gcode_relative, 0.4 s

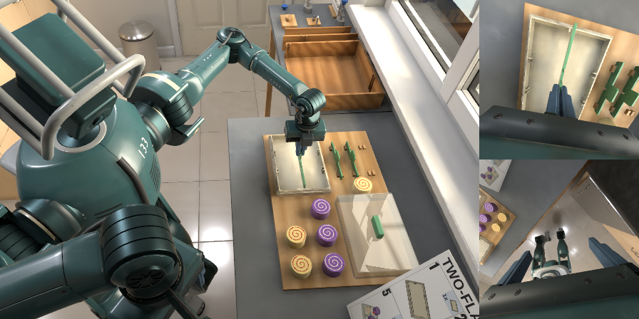R 379 -173 422, 0 0 -100, 0 -100 0, 110. L 312 480 76, -3 4 -100, 83 56 0, 3. Base. Camera 541 -261 947, -33 55 -77, 86 52 0

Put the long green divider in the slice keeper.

T2 G91 G1 X0.6 Y-1.1 Z-9.4 A-1.9 B-1.3 C0.0 S0.4
